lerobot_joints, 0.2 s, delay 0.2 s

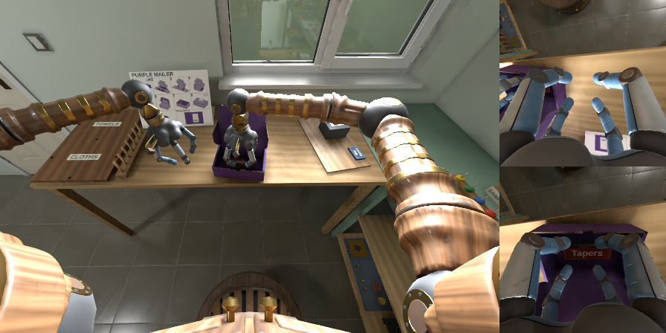R joints 20 84 -95 96 83 -86 39, 654 37 928, 0 0 -100, 79 62 0, 71, tips 0 -45 179, 45 0 179, 0 45 178, -45 0 179. L joints 63 90 -96 111 97 -76 -5, 624 284 975, -2 -21 -98, -62 77 -15, 62, tips 0 41 179, 41 0 179, 0 -41 179, -41 0 179. Torso joints 324. Base. Head 0 52. Camera 113 3 1561, 61 0 -79, 0 -100 0
{"right_j1.pos": 20.3, "right_j2.pos": 83.6, "right_j3.pos": -94.8, "right_j4.pos": 96.3, "right_j5.pos": 82.7, "right_j6.pos": -85.6, "right_j7.pos": 38.5, "right_grip.pos": 36, "right_thumb_x.pos": 0.0, "right_thumb_y.pos": -45.1, "right_thumb_z.pos": 179.1, "right_index_x.pos": 45.2, "right_index_y.pos": -0.2, "right_index_z.pos": 179.1, "right_middle_x.pos": 0.4, "right_middle_y.pos": 45.0, "right_middle_z.pos": 178.4, "right_ring_x.pos": -45.2, "right_ring_y.pos": -0.4, "right_ring_z.pos": 179.0, "left_j1.pos": 62.9, "left_j2.pos": 90.2, "left_j3.pos": -96.2, "left_j4.pos": 111.1, "left_j5.pos": 97.1, "left_j6.pos": -75.8, "left_j7.pos": -4.9, "left_grip.pos": 32, "left_thumb_x.pos": 0.0, "left_thumb_y.pos": 40.6, "left_thumb_z.pos": 178.7, "left_index_x.pos": 41.1, "left_index_y.pos": 0.3, "left_index_z.pos": 179.1, "left_middle_x.pos": 0.2, "left_middle_y.pos": -40.9, "left_middle_z.pos": 179.2, "left_ring_x.pos": -41.0, "left_ring_y.pos": 0.3, "left_ring_z.pos": 178.8, "t1.pos": 324.0, "forward.pos": 0.0, "left.pos": 0.0, "turn_left.pos": 0.0, "pan.pos": -0.1, "tilt.pos": 51.9}

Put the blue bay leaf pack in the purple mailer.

{"right_j1.pos": 28.8, "right_j2.pos": 85.3, "right_j3.pos": -94.7, "right_j4.pos": 111.0, "right_j5.pos": 84.0, "right_j6.pos": -87.2, "right_j7.pos": 44.4, "right_grip.pos": 36, "right_thumb_x.pos": 0.0, "right_thumb_y.pos": -46.0, "right_thumb_z.pos": 179.4, "right_index_x.pos": 45.8, "right_index_y.pos": 0.0, "right_index_z.pos": 179.6, "right_middle_x.pos": 0.5, "right_middle_y.pos": 45.1, "right_middle_z.pos": 178.4, "right_ring_x.pos": -45.1, "right_ring_y.pos": -0.4, "right_ring_z.pos": 179.0, "left_j1.pos": 62.8, "left_j2.pos": 90.2, "left_j3.pos": -96.2, "left_j4.pos": 111.1, "left_j5.pos": 97.0, "left_j6.pos": -75.8, "left_j7.pos": -4.9, "left_grip.pos": 32, "left_thumb_x.pos": 0.0, "left_thumb_y.pos": 40.6, "left_thumb_z.pos": 178.7, "left_index_x.pos": 41.4, "left_index_y.pos": 0.4, "left_index_z.pos": 178.9, "left_middle_x.pos": 0.2, "left_middle_y.pos": -41.4, "left_middle_z.pos": 179.1, "left_ring_x.pos": -41.1, "left_ring_y.pos": 0.2, "left_ring_z.pos": 178.8, "t1.pos": 324.2, "forward.pos": 0.0, "left.pos": 0.0, "turn_left.pos": 0.0, "pan.pos": -0.2, "tilt.pos": 52.0}
